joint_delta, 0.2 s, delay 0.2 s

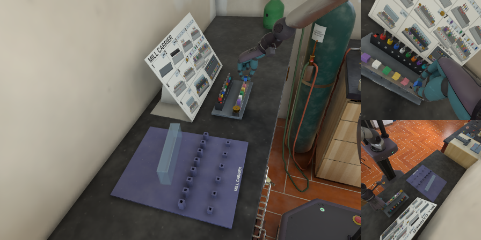R joints 73 55 42 98 -17 11 -39, 518 -285 70, 2 0 -100, 100 4 2, 0, tips 15 37 125, 17 58 126, 7 45 63, -10 42 56, -22 42 51. Torso joints 749. Base. Camera 339 593 673, 38 -63 -68, -90 -41 -13

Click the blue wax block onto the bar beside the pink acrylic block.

R498498499503501497502500t503517494i502484494m500499500r500500500l501500500 B500500500
